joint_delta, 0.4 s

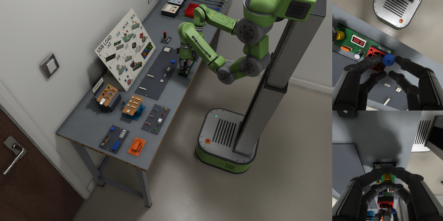R joints -7 -32 54 85 155 129 -34, 387 -74 903, 1 35 -94, -100 1 -1, 0, tips 18 -7 146, 18 6 146, -18 5 144, -18 -8 144. L joints -21 -19 45 92 108 161 64, 393 79 931, 0 0 -100, -43 91 0, 24, tips 18 21 147, 18 -19 147, -18 -10 147, -18 10 147. Torso joints 785. Base. Camera 87 1127 1997, 22 -54 -81, -93 -37 -1

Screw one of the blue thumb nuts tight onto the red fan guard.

R496504491496497494505500t500503499i500497499m500498501r500501500 L486477560444554439238479t500491497i500513495m500515494r500485494 B500500500
